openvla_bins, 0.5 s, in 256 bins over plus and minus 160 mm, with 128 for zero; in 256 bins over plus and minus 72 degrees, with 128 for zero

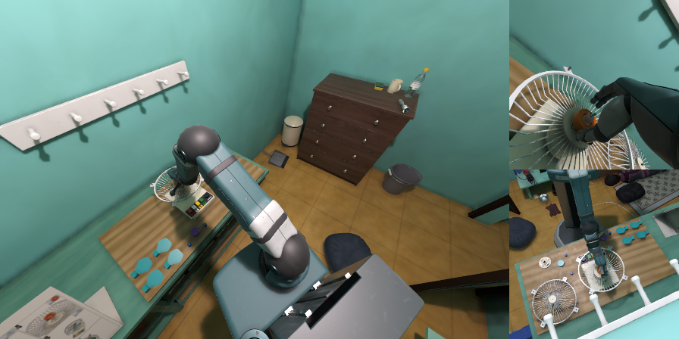R -415 63 911, -20 48 85, -72 -67 20, 61, tips 15 7 125, 21 83 126, 4 83 126. Base. Camera 1666, 0 -64 -77

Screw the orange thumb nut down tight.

123 127 126 131 125 130 186 127 131 128 128 128 128 128 128 128 128 128 128
